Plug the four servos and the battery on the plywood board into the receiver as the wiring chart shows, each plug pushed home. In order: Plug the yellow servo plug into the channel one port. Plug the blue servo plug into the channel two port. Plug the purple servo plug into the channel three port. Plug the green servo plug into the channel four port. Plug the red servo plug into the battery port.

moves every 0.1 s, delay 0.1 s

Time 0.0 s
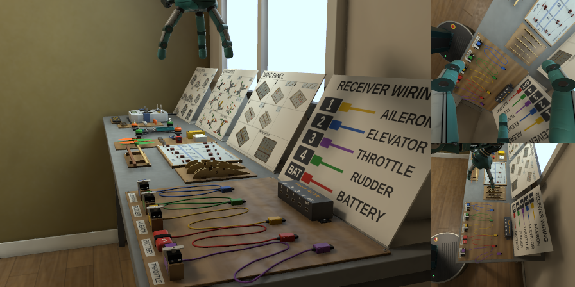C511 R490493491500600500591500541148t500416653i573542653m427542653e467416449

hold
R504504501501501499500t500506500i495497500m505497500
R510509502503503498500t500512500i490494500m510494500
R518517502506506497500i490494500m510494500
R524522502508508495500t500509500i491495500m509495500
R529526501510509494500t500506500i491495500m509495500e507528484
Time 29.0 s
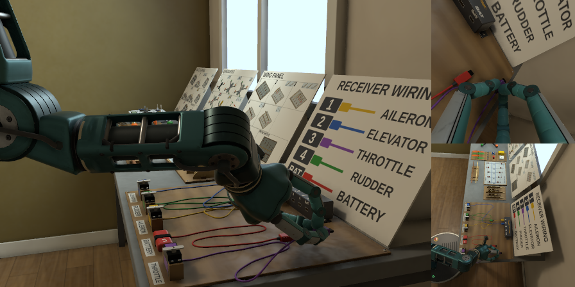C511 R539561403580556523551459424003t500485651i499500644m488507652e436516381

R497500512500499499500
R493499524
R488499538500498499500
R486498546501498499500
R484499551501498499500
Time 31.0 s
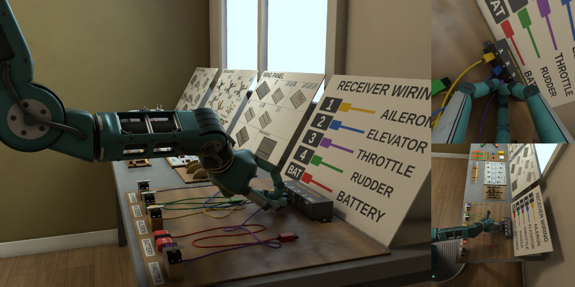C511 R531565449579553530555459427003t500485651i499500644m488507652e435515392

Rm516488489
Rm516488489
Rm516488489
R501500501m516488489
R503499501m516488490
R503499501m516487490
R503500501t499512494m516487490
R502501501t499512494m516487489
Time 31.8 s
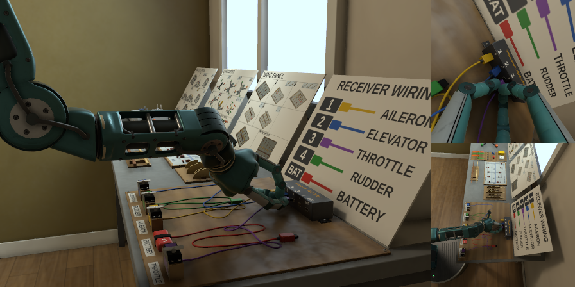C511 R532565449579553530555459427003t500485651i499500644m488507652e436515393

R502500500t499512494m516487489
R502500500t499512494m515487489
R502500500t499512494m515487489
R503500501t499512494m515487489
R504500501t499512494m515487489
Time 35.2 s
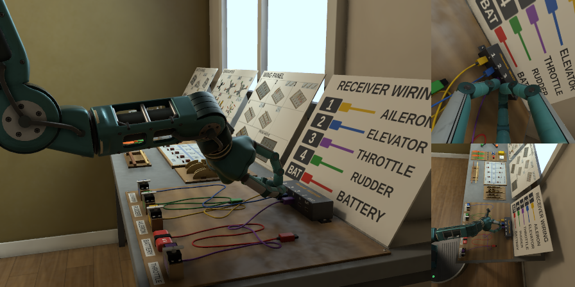C511 R527557449580553529554459427008t500485652i505503648m487508653e431517391

R453498512499506501500i508505504
R453502513499506501500i505503503
R454508513499504501500t500499500i503502502
R458510512499503501500
R468511509
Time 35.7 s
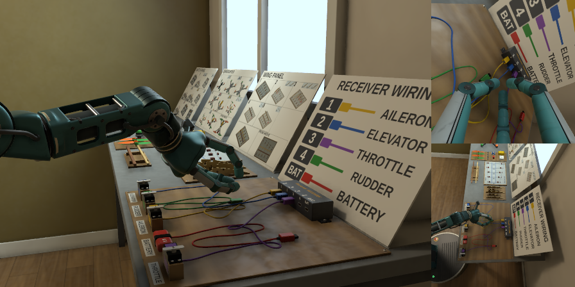C511 R503559455581556520548458423016t500484652i514508652m486508652e417519385

R479509506
R490505503
hold
hold
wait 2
R504501501500503500500t500495500i505503500m495503500
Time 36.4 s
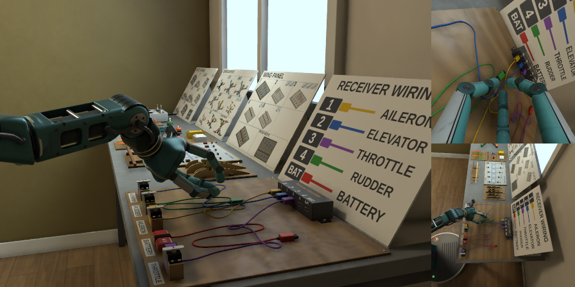C511 R498561456581556520548458423016t500483652i514508652m486508652e415519383

R507502503500507500500
R511504505500510500500
R514504506500512500500
R515504506500513500500
R514503506500513500500
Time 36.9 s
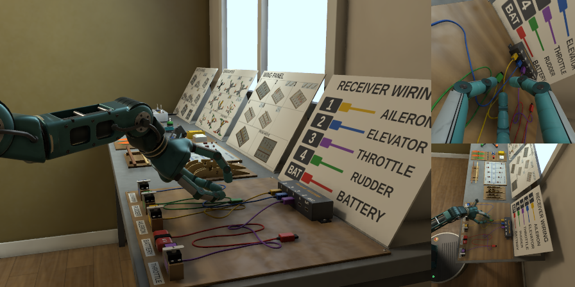C511 R503562458583556508536458416027t500479652i519511652m481511652e420518389

R513503505500512500500
R512504505500511500500
R509507503500507500500
R506510501
R503510498
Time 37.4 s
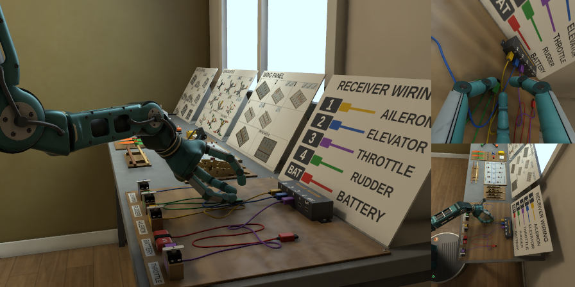C511 R509565460583556493521458412027t500479652i519511652m481511652e425517396

R501507497500499500500
R500503497500494500500
R498502498500489501500
R498502498500485501500
R497502498500484500500t500499501
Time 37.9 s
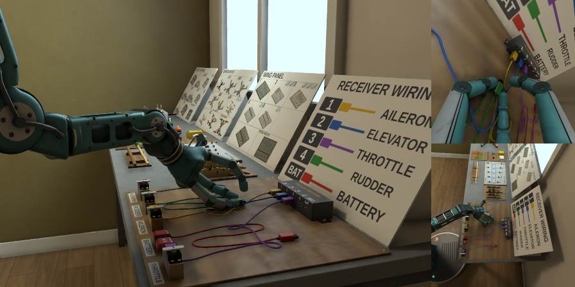C511 R509568459583556502530458414026t500479652i519511652m482511652e424517393

R497502498500484500500
R498502499500485500500t500498501m499501501
R499502499500493500500
R500502500500501500500t500497501
R501502501m498501501
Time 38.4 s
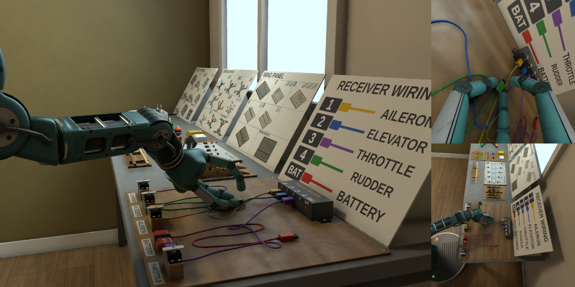C511 R508568459581555518546459422025t500479652i519511652m482510652e422518390

Rt500497501
Rm498501501
hold
Rt500496501
R500502500m498501501
hold
Rm498501501
Rt500500501i498499500m502499500
R500502500t500507501i496498500m504498500
Rt500509500m505497500
Rt500505500i496498500m505497500
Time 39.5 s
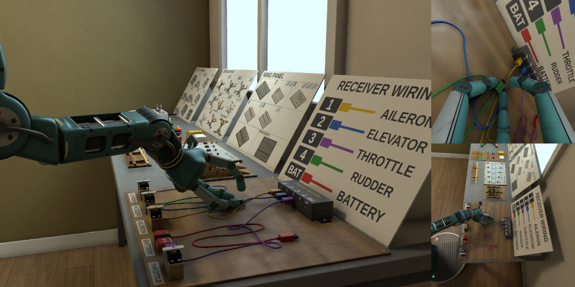C511 R508568459581556517545459421021t500482653i517510652m483510653e422518390

Rt500504500i496497500m505497500
R500502500t500500499i496498500m500500499
Rt500505498i496498498m506497497
Rt500513494i487493493m515491492
Rt500519491i481489487m523487486
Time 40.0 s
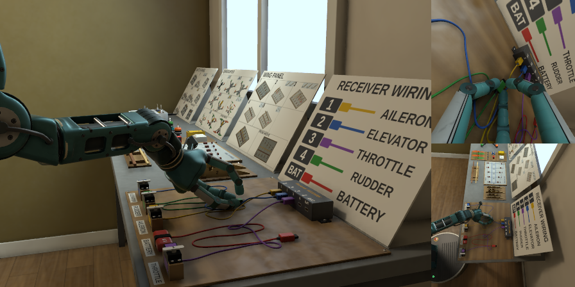C511 R508568459581556517545458421013t500485653i511506652m486508652e422518390

Rt500520489i482489487m524486484
R500500501t500518490i490494493m523487485
R500494501t500516491i496498497m521488487
R500487501t500515492i497499498m519489488
R499482500t500515493i498499499m518489489
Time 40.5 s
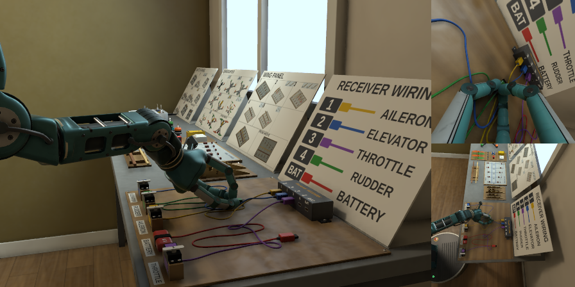C511 R508567459581556517545458421003t500487652i499500644m487508652e422518390

R499483499t500514493i499499500m518490490
R500489499i499500500m517490490
R501496500t500513493m516491491
Rt500512494i501500500
Ri501501501m515492492
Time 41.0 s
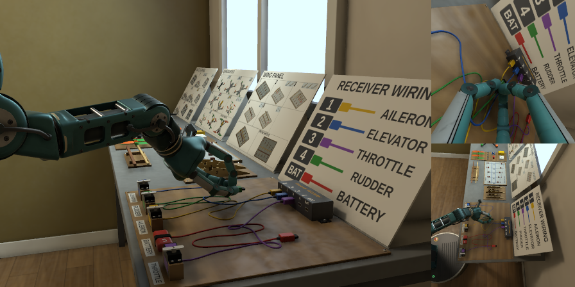C511 R508561459581556517545459421003t500486653i500500645m487508652e421518390

Rt500511495i502501501
Rm514492493
R501500499t500513493i499499499m516491490
R506500494500499500500t500519489i492495493m524486484
R513499487500497499500t500521488i490494492m526485482
R522499478500494498500
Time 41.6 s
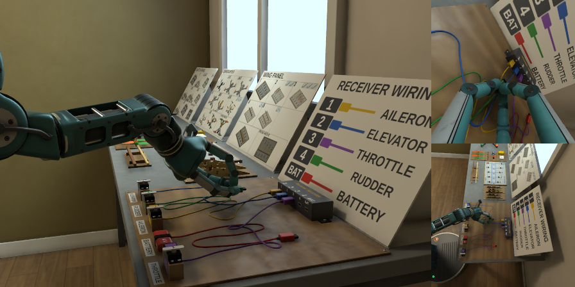C511 R509561458581556517545458421002t500487653i500500645m487508652e422518389

R529499472500493498500
R533498469500492498500
R533499471500492498500
R530504479500494498500
R527508488500497499500
